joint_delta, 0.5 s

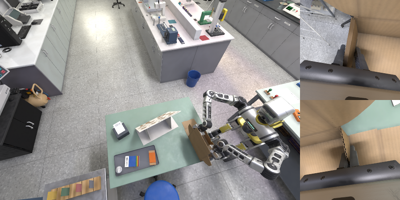R joints 101 33 -105 97 -105 69 69, 545 -126 18, 43 0 -91, -1 -100 -1, 2. L joints 112 18 -119 97 -104 76 75, 530 108 33, 47 26 -84, -2 -95 -31, 27. Torso joints 237. Base. Camera 1051 132 1241, -17 -53 -83, -95 32 -1

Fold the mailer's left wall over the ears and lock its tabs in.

R489507480525438477544498 L473510493501475470518496 T499 B500500500
